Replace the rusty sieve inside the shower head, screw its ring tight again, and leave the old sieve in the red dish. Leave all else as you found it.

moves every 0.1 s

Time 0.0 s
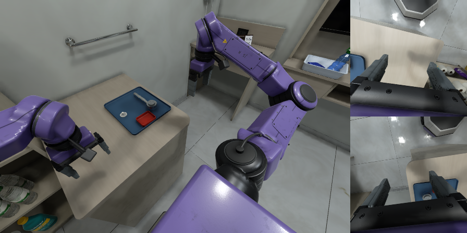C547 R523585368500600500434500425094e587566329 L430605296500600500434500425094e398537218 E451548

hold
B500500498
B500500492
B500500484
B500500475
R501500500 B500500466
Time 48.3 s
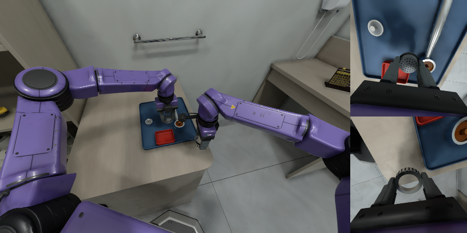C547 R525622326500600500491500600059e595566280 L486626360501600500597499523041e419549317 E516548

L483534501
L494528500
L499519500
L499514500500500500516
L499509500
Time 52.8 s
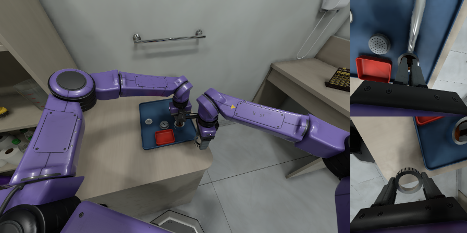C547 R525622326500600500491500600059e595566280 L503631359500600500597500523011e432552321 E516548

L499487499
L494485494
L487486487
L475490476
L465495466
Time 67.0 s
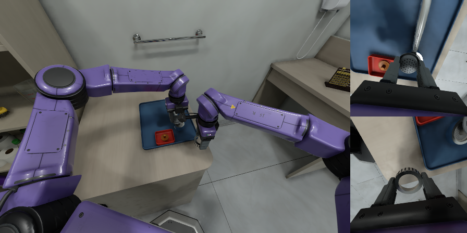C547 R525622326500600500491500600059e595566280 L499624359500600500597500523041e428549319 E516548

hold
hold
L505500500505500501500
L508501499510500502500
L511502499515500503500
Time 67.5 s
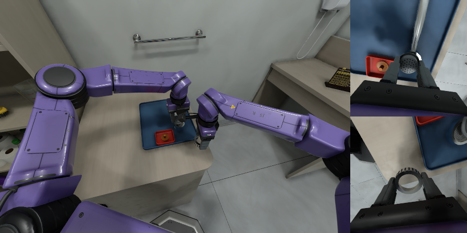C547 R525622326500600500491500600059e595566280 L500625359499600504597500523041e429548319 E516548

L511503499516500504500
L508505499513500503500
L504507499
L501508500
L500507500
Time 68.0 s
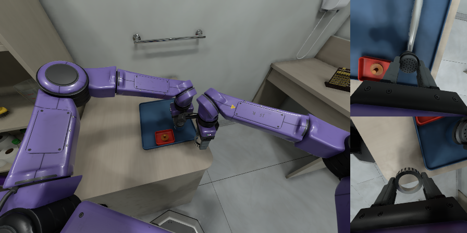C547 R525622326500600500491500600059e595566280 L503627359496598520597500523041e431546319 E516548

L500506499
L500504499
L500503497
L500502497499500500500
L500502498494500499500
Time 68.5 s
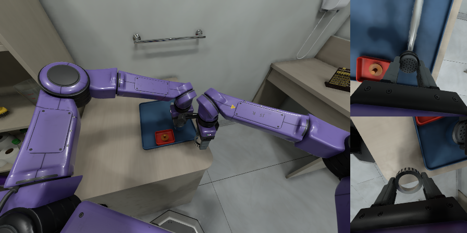C547 R525622326500600500491500600059e595566280 L503629358496598519597500523041e431547319 E516548

L500502499489500497500
L500503501485500496500
L500503501485500496500
L500503501489500497500
L500502501
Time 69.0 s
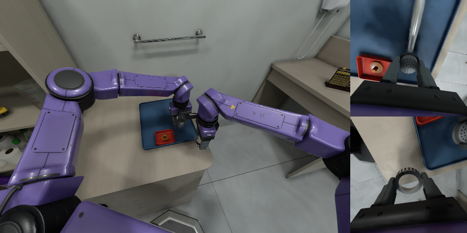C547 R525622326500600500491500600059e595566280 L503630358500600501597500523041e431551321 E516548

hold
hold
L500500500
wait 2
L500500500499500500516
hold
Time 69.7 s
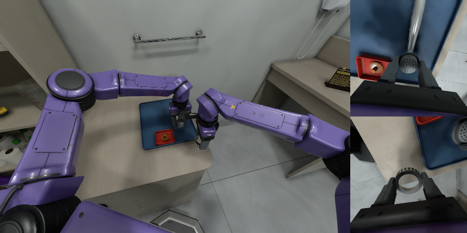C547 R525622326500600500491500600059e595566280 L503630359500600500597500523057e431552321 E516548

hold
hold
L500496499
L500490499
R498500503 L499485504
R493500510 L497482513501500499500
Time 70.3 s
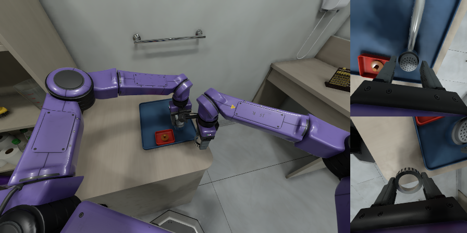C547 R525622326500600500491500600059e595566280 L503628359501600500597499523057e431551321 E516548

R485501522 L493486528501500498500
R476502535 L488492544501500497500
R470503544 L485498556501500496500
R466503549 L483501561501500496500
R466503550 L483501562501500496500
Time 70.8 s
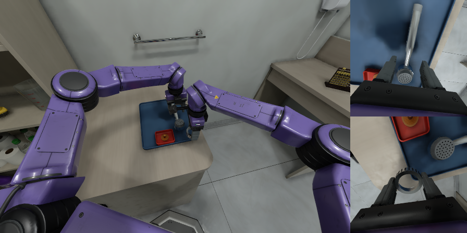C547 R517623338500600499491501600059e580566287 L499624373504600501597496523057e433554322 E516548

R465502550 L484501559502500496500
R469502545 L487504549502500496500
R474502537 L492509534
R483501525 L496511519
R491500514 L499508508
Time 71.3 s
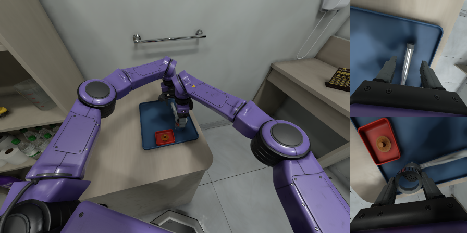C547 R504624357500600499491501600059e555568290 L494627394509600502597491523057e442562324 E516548

hold
L501501500
hold
hold
R499501499508500500500
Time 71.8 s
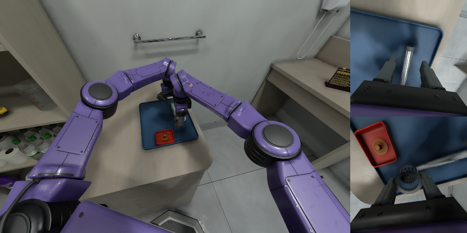C547 R503624359500600500491500600059e553568291 L494628395509600502597491523057e443563324 E516548

R499502497516500501500
R500504496522500502500
R500505495523500503500e549507496
R500507496519500502500
R499508497514500502500
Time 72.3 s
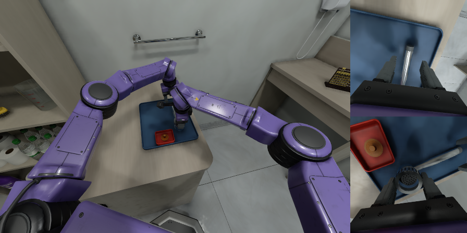C547 R503627357498596528491472596059e569570290 L494628395509600502597491523057e442563324 E516548

R499508499
R499507499
R500505502
R500503503
R500501504
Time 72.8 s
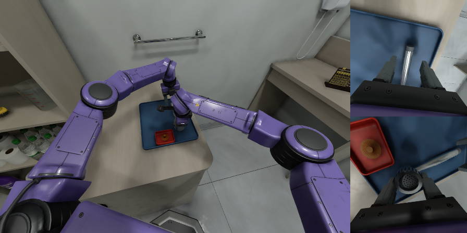C547 R503629358497595532492468594059e571572290 L494628395509600502597491523057e443563324 E516548

R500501505499500500500 L500500500500500500484
R500502504493500499500 L500505501
R500503504487500498500 L500510503500500500485
R499504503482500498500 L501515503
R499505503480500498500 L501516503
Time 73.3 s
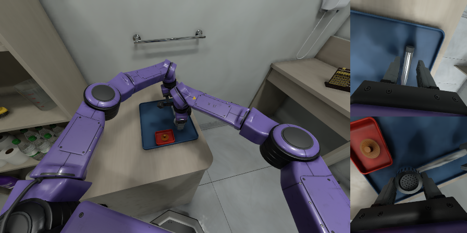C547 R503630359499598518491482598059e565572291 L494631395509600502597491523040e444564324 E516548

R499504501482500499500 L501516501
R499504501485500499500 L501516500
R499503500490500499500 L501515500
R500503499 L501513500
L501509501
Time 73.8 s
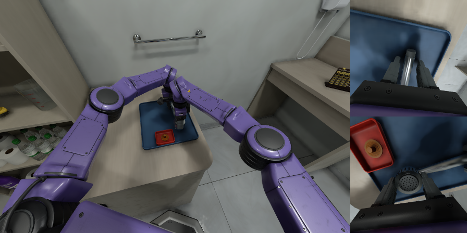C547 R503632359500600500491500600059e551572291 L494638396509600502597491523040e445568324 E516548

hold
hold
R500500500
hold
hold
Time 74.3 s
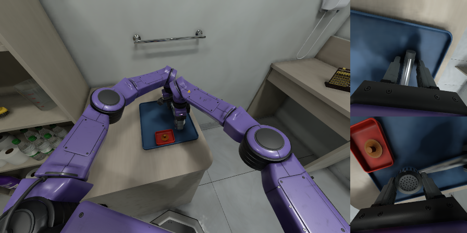C547 R503632359500600500491500600059e551573291 L494638396509600502597491523040e445569325 E516548

hold
L500499499500500500476
hold
hold
hold
R500500500500507500500
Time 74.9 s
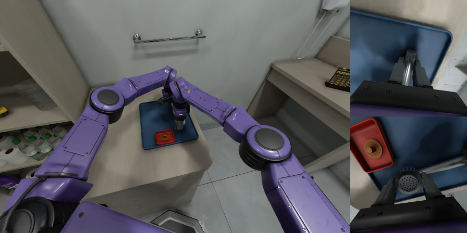C547 R503632359500600500491500600059e551573291 L494638396509600502597490523024e445569324 E516548

R500500500500520500500
R500500500500537500500 L500500500500500500490
R500499499500552500500
R500499499500563500500
R500500499500568500500
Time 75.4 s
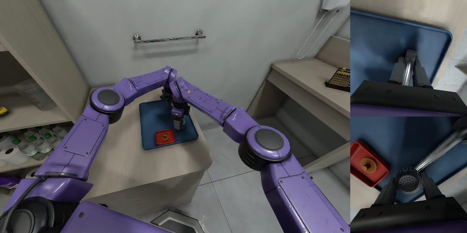C547 R503632359500600500542500591059e551573291 L494638396509600502597491523024e445569324 E516548

R500500499500570500500
R500500499500570500500
R501499499500570500500
R500499499500570500500
R500499499500570500500
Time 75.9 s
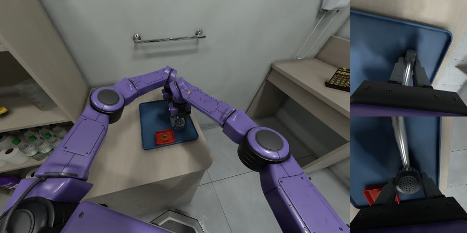C547 R503632359500600500599499515059e551575291 L494638396509600502597491523024e445569324 E516548

R500499499500570500500
R500499499500570500500
R500499499500570500500
R500499499500570500500e501507499
R500499500500571500500 L500500500500500500500
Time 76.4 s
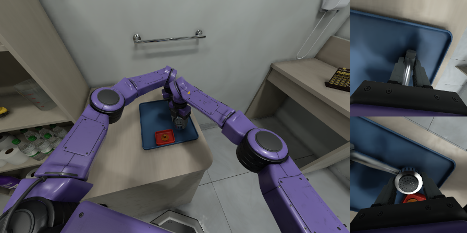C547 R503632359501600500566500425059e551576291 L494638396509600502597491523024e445569324 E516548

R500499500500571500500
R500499500500571500500
R500500500501570500500
R500500499501570500500
R500499499501565500500
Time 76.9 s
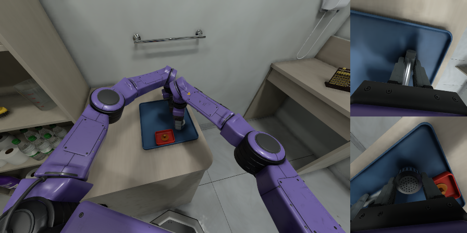C547 R503632359500600500473500404059e551579291 L494638396509600503597491523024e445569324 E516548

R500499500500557500500
R500499500500542500500
R500499500500524500500
hold
hold
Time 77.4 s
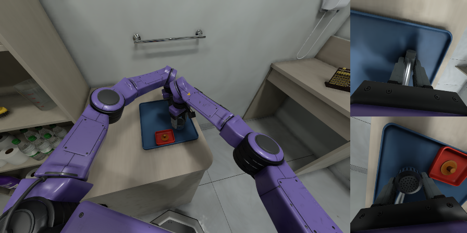C547 R503632359500600500426500433059e550580290 L494638396509600502597490523024e445569324 E516548

hold
hold
R500499500500500500510
R500499500500500500509
hold
hold
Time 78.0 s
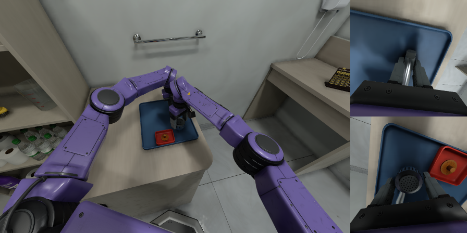C547 R503632360500600500426500433069e550580291 L494638396509600503597491523024e445569325 E516548

R500500500500493500500
R500500500500480500500
R500500500500462500500
R500500499500446500500
R500500499500435500500
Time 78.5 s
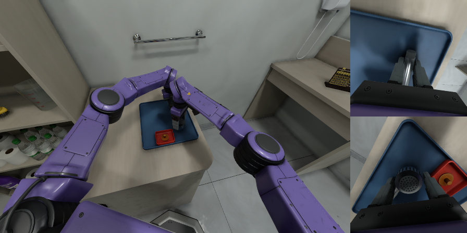C547 R503632359500600500461500408068e550579291 L494638396509600503597491523024e445569325 E516548

R500500500500429500500
R500500500500427501500
R500500500500427500500
R500500500500427500500
R500500500500427500500
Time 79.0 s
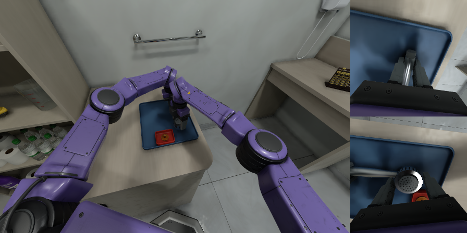C547 R503632359500600500550500413068e551577291 L494638396509600503597491523024e445569325 E516548

R500500500500427500500
R500500500500427500500
R501500500500427500500
R500499500500427500500
R500499500500427501500
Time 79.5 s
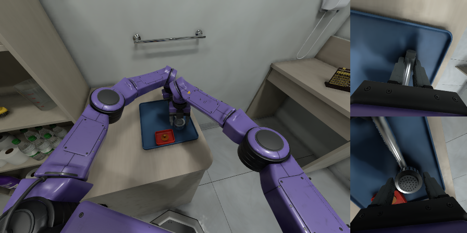C547 R503632359501600500600499509068e551575291 L494638396509600503597491523024e445569325 E516548

R500500500500426501500
R500500500500426500500
R500500500500427500500
R500500500500427500500
R500500500500427500500
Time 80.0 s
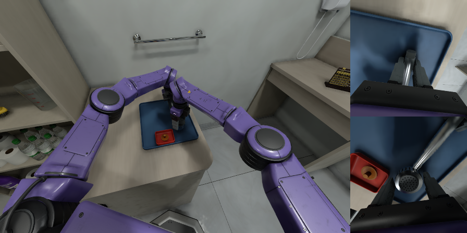C547 R503632359500600500542500591068e551573291 L494638396509600503597491523024e445569325 E516548

R500500500500427500500
R500499500500427500500
R500499500500427500500
R500500500500427500500
R500500500500432500500
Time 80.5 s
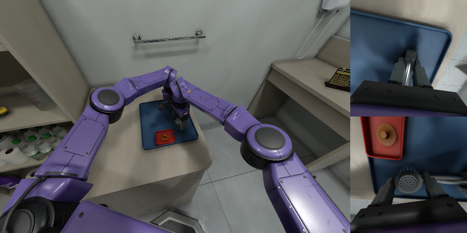C547 R503632359500600501452500588068e551571291 L494638396509600503597491523024e445569325 E516548

R500500500500440500500
R500500500500456500500
R500500500500474500500
hold
hold
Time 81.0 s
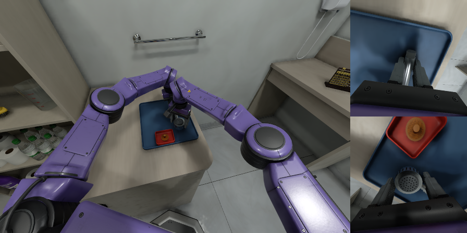C547 R503632359500600500411500546068e551571291 L494638396509600503597491523024e445569325 E516548

R500499500500500500482
hold
hold
hold
R500500500500508500500
R500500500500521500500
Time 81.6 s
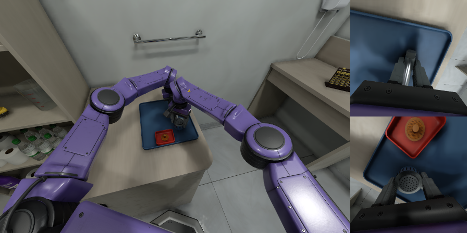C547 R503632359500600500413500549059e550571291 L494638396509600503597491523024e445569325 E516548

R500500500500538500500e500505501
R500500500500554500500
R500500500500565500500
R501500500500571500500
R500500499500573500500
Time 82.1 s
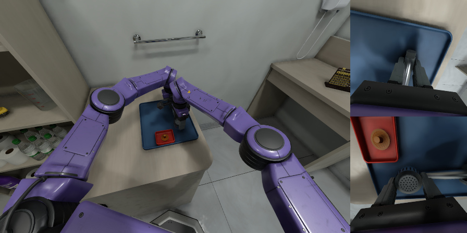C547 R503633360500600500465500594059e551573291 L494638396509600503597491523024e445569325 E516548

R500500499500573500500
R500500499500573500500
R500500499500573500500
R500500499500573500500
R500500500500574500500
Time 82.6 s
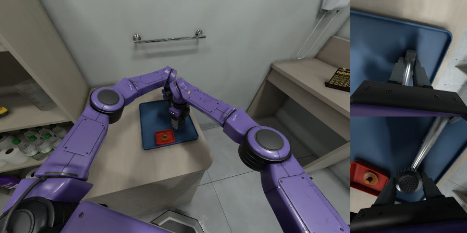C547 R503633359500600500571499570059e551574291 L494638396509600503597491523024e445569324 E516548

R500500500500574500500
R500500500500573500500
R500500500500573500500
R500500499500573500500
R500500499500573500500
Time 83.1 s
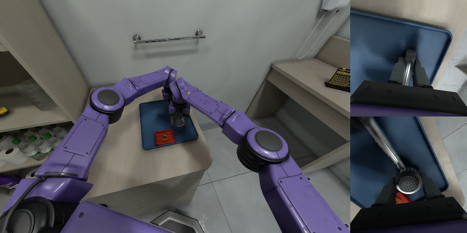C547 R503633360500600500597500474059e551575291 L494638396509600503597491523024e445569325 E516548

R500500499500573500500e502507499
R500500499500573500500
R500500500500574500500
R500499500500574500500
R500499500500574500500
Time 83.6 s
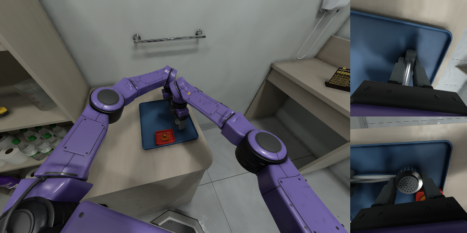C547 R503632359500600500526500404059e551577291 L494638396509600502597491523024e445569325 E516548

R500499500500573500500
R500500500500573500500
R500500499500568500500
R500500499500560500500
R500499500500544500500
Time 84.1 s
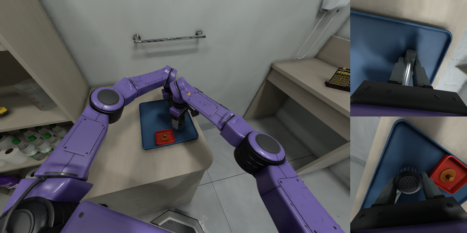C547 R503632359500600500436500423059e551579291 L494638396509600503597491523024e445569324 E516548

R500499500500525500500
R500499500500511500500
hold
hold
hold
R500500500500500500510
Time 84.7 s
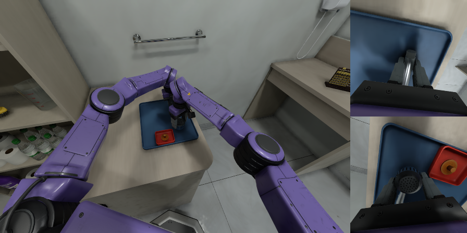C547 R503632359500600500425500434059e551580290 L494638396509600502597491523024e445569324 E516548

hold
hold
hold
R500500499500497500500
R500500499500486500500
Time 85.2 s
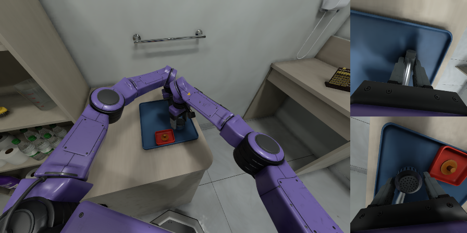C547 R503632359500600500426500432069e550580291 L494638396509600503597491523024e445569325 E516548

R500500500500471500500
R501499500500453500500
R500499500500440500500
R500499500500431500500
R500500500500428500500
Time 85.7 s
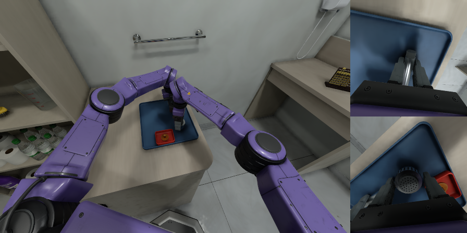C547 R503632359500600500490500400069e551578291 L494638396509600503597491523024e445569325 E516548

R500500500500427500500
R500500500500427500500
R500499500500427501500
R500500500500427500500
R500500500500427500500
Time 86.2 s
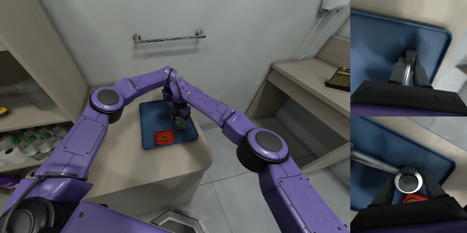C547 R503632359500600500581500441069e551576291 L494638396509600503597491523024e445569325 E516548

R501500500500427500500
R500499500500427500500
R500500500500427501500
R500500500500427501500
R501500500500427500500
